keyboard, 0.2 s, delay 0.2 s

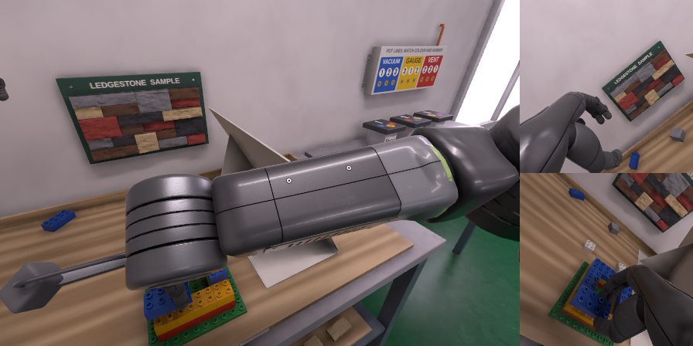R -124 317 218, 0 100 0, -44 0 90, 27, tips 14 24 124, 24 65 125, 7 65 125, -10 42 56, -22 42 50. L -351 66 289, -16 85 50, 27 52 -81, 50, tips 15 -15 124, 24 -79 125, 6 -80 125, -10 -40 66, -22 -39 60. Base. Camera 425, 0 48 88, 100 0 0

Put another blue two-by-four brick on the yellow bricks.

R> d2 f17 w3 k1 q2 j1 x15 L> x1
